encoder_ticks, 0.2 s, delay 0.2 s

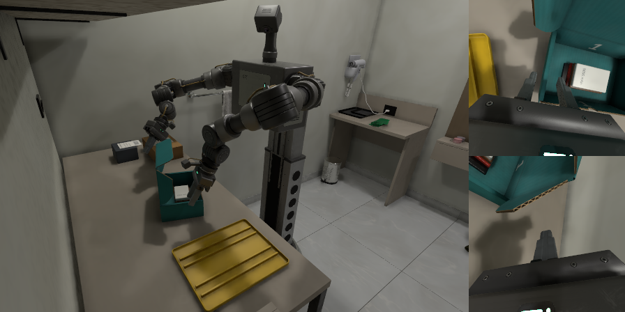R joints 71 39 -76 115 -55 -44 27, 601 -137 171, 66 34 -67, 60 30 74, 0. L joints 97 30 -124 114 -44 -29 -34, 546 181 85, 43 -16 -89, -34 -94 1, 40. Torso joints 813. Base. Camera 867 902 633, -52 -74 -43, -82 57 2
2850,2492,1183,3360,1426,1549,2353,0,3156,2393,637,3345,1543,1720,1659,40,813,0,0,2048

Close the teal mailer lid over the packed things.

2849,2491,1182,3361,1428,1544,2350,0,3111,2395,642,3320,1563,1697,1623,8,814,0,0,2048
